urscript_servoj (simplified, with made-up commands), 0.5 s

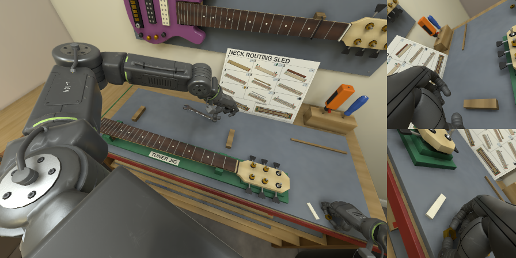R joints 70 72 -110 104 83 -17 -15, 442 -298 10, 0 0 -100, 72 69 0, 6, tips 15 24 90, 15 50 92, 5 36 61, -8 34 54, -18 33 49. L joints 92 59 -102 116 72 -45 25, 503 158 185, 0 -1 -100, -77 64 0, 18, tips 14 -18 91, 14 -61 92, 6 -37 62, -9 -34 56, -18 -32 50. Torso joints 854. Base. Head 33 52. Camera 116 41 617, 51 34 -79, 55 -84 0
right: servoj([1.2300, 1.2631, -1.9251, 1.8092, 1.4506, -0.3046, -0.2575])
right: rq_move(236)
right: set_thumb([0.015, 0.024, 0.090])
right: set_index([0.015, 0.050, 0.092])
right: set_middle([0.005, 0.036, 0.061])
right: set_ring([-0.008, 0.034, 0.054])
right: set_little([-0.018, 0.033, 0.049])
left: servoj([1.6003, 1.0213, -1.7764, 2.0193, 1.2497, -0.7884, 0.4297])
left: rq_move(197)
left: set_thumb([0.014, -0.018, 0.091])
left: set_index([0.014, -0.061, 0.092])
left: set_middle([0.006, -0.037, 0.062])
left: set_ring([-0.009, -0.034, 0.056])
left: set_little([-0.018, -0.032, 0.050])
set_torso([0.854])
set_base([0.000, 0.000, 0.0000])
set_head([0.5826, 0.9092])

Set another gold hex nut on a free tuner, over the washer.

right: servoj([1.2851, 1.2652, -1.8790, 1.9152, 1.3121, -0.4153, -0.0731])
right: rq_move(255)
right: set_thumb([0.015, 0.028, 0.089])
right: set_index([0.016, 0.044, 0.090])
right: set_middle([0.005, 0.036, 0.056])
right: set_ring([-0.008, 0.034, 0.051])
right: set_little([-0.017, 0.033, 0.046])
left: servoj([1.6001, 1.0217, -1.7765, 2.0189, 1.2504, -0.7878, 0.4286])
left: rq_move(196)
set_base([0.000, 0.000, -0.0001])
